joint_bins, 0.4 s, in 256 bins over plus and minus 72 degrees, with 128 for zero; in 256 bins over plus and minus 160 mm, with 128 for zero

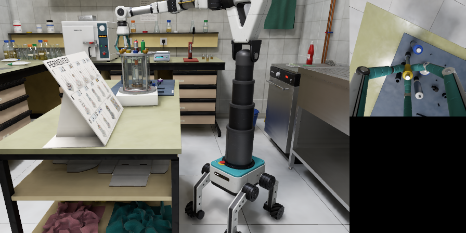R joints 84 96 -93 58 -85 82 7, 306 -794 1000, 0 0 -100, -69 72 0, 14, tips 0 -14 198, 12 7 198, -11 6 198. Torso joints 452. Base. Camera 1223 870 1157, -61 -74 -30, -77 64 0

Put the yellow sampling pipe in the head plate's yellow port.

132 129 144 137 117 145 134 1 128 128 128 128 128 128 128 128 128 128 128 128 128
